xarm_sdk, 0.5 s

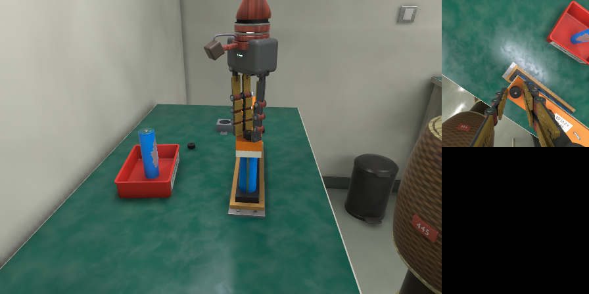R 545 -163 199, -1 -1 -100, 35 -94 0, 34. Base. Camera 725 379 444, -19 -87 -45, -98 22 -1
arm.set_servo_cartesian([544.7, -162.7, 199.5, 179.8, 0.5, 20.5])
arm.set_gripper_position(218)
base.move(0.0, 0.0, 0.0)

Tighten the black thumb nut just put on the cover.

arm.set_servo_cartesian([545.4, -163.2, 199.6, 180.2, 0.4, 84.1])
